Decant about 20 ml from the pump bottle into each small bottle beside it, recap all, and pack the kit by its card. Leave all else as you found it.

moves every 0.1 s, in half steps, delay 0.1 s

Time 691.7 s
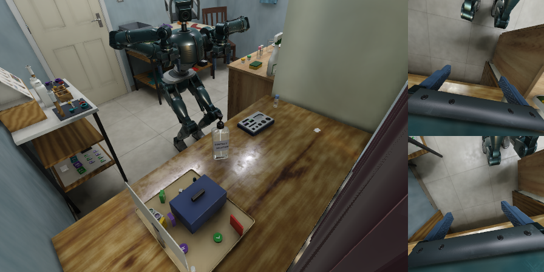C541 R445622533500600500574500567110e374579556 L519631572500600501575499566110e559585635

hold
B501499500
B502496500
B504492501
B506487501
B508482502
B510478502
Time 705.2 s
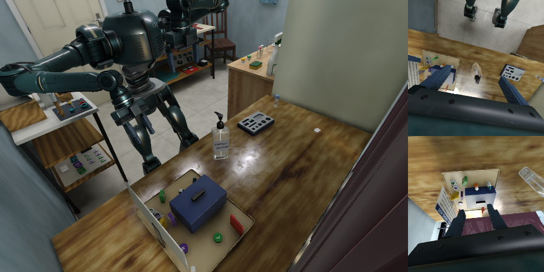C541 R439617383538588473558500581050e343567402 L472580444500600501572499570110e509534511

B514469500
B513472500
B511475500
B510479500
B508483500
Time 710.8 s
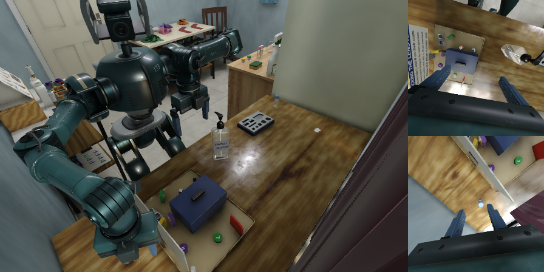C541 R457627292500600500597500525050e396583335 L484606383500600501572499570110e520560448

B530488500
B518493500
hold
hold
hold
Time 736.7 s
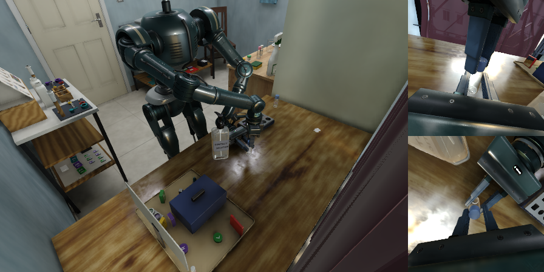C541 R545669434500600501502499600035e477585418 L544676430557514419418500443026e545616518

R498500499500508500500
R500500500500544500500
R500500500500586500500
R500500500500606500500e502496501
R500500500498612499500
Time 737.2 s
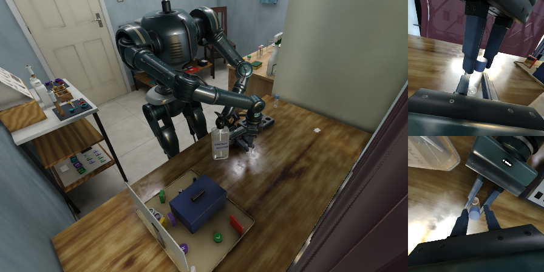C541 R544669434500600501542499591035e477585417 L545676430557514419418500443026e545616518

R500500500498612499500
R500500500500614500500
R500500500500612500500
R500500500500612500500
R500500500500612500500
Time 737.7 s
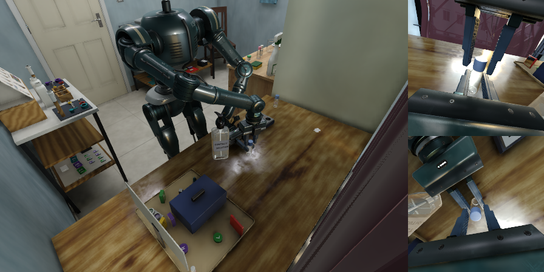C541 R544669433500600501599500514035e477585418 L544676430557514419418500443026e545616518

R500500500498614499500
R500500500498612499500
R500500500498612499500e502494501
R501500498500612500500
R500500500501604498500
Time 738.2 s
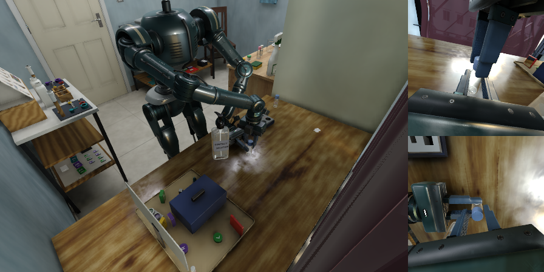C541 R544669433500600500564500424035e477585418 L544676430557514419418500443026e545616518

R500500500500568500500
R500500500500526500500
hold
R500500500500500500483
hold
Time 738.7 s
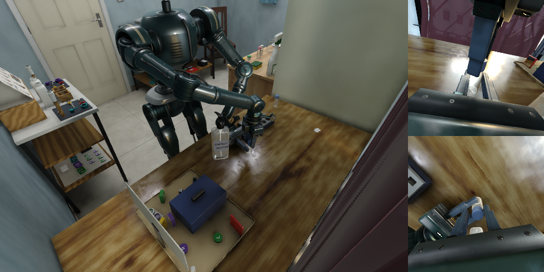C541 R544669434500600501529501404035e477585418 L545676430557514419418500443026e545616518

R500500500
hold
R499500504500492500500
R499500504500454500500
R499500504500414500500
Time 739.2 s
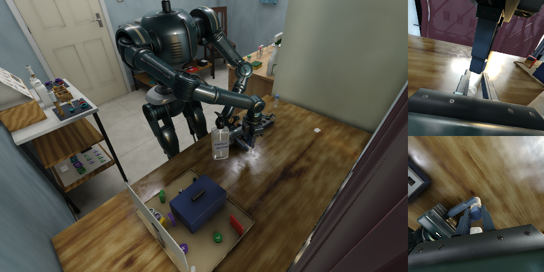C541 R544669433500600500534500406023e477585417 L544676430557514419418500443026e545616518

R499500502502392501500
R501500503502386501500
R501500503502388501500
R501500503500388500500
R499500502500388500500
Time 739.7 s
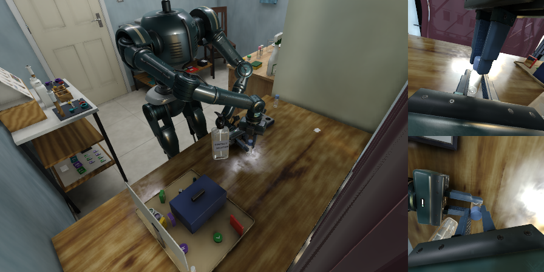C541 R544669433500600501596500473023e477585417 L545676430557514419418500443026e545616518

R499500502502386501500
R499500502502388501500
R501500503502388501500
R501500503502388501500
R501500503502388501500
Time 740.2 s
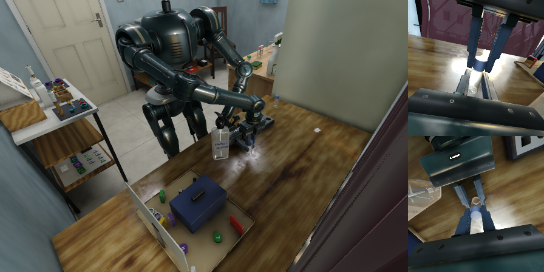C541 R544669433500600501574500567023e477585417 L545676430557514419418500443026e545616518

R501500503503388499500
R501498503503394499500
R500492504502432501500
R502484505
R502478505
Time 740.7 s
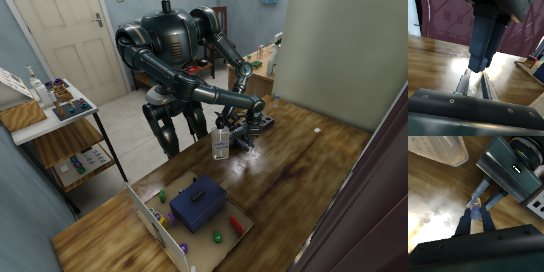C541 R544668433500600500503500600023e477584417 L545676430557513419418500442026e545616518

R502474505503500499500
hold
R503480508
hold
hold
R504490506
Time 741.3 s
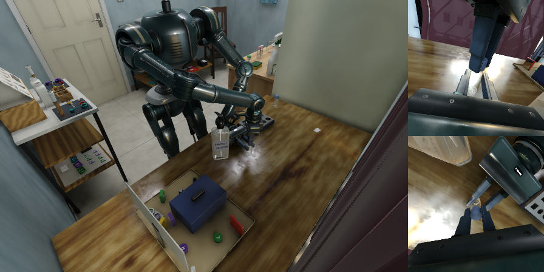C541 R544667433500600500503500600023e476583416 L544674430557512419418499443026e545616518

R504498506
R504506506
R504508506502500501512
R502506505
hold
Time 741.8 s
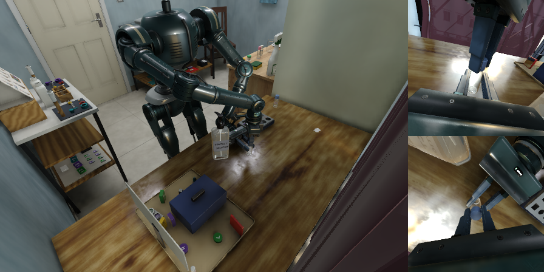C541 R545669434500600501502499600032e477585418 L544676430557514419418500443026e545616518

hold
R499500497500508500500
R500500500500546500500
R500500500500588500500
R500500500500610500500
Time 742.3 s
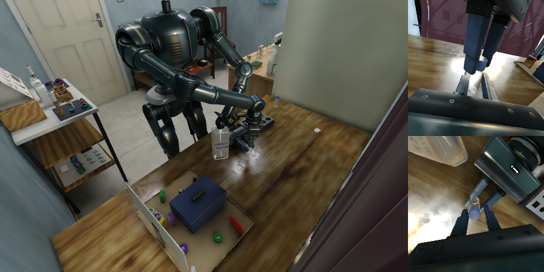C541 R544669434500600501523499597035e477585417 L544676430557514419418500443026e545616518

R501500498500612500500e501494498
R500500500498614499500
R500500500498612499500
R500500500500614500500
R501500498501612498500
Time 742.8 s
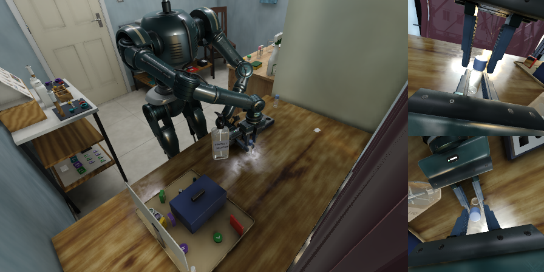C541 R544669433500600501595500532035e477585417 L544676430557514419418500443026e545616518

R500500500498614499500
R500500500498612499500
R500500500500614500500
R500500500501606498500
R500500500500570500500
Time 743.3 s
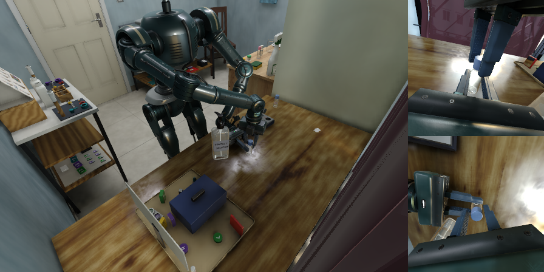C541 R544669433500600501577500436035e477585417 L545676430557514419418500443026e545616518

hold
R499500502500504500500
hold
hold
R500500496
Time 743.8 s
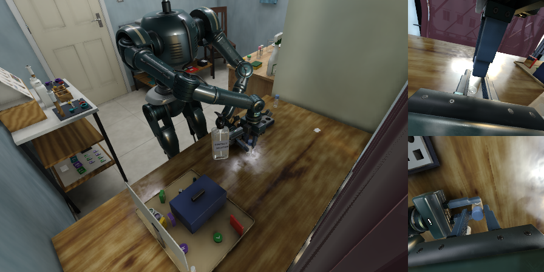C541 R544669434500600501562500422035e477585417 L544676430557514419418500443026e545616518

R500500494500500500483
hold
hold
hold
R500500500500492500500
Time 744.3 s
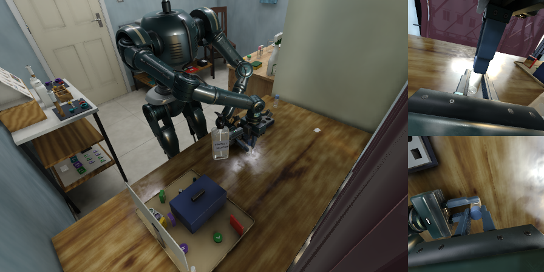C541 R544669433500600501562500422023e477585417 L544676430557514419418500443026e545616518

R500500500500458500500
R500500500500420500500
R500500500500400500500
R500500500500396500500
R500500500500394500500
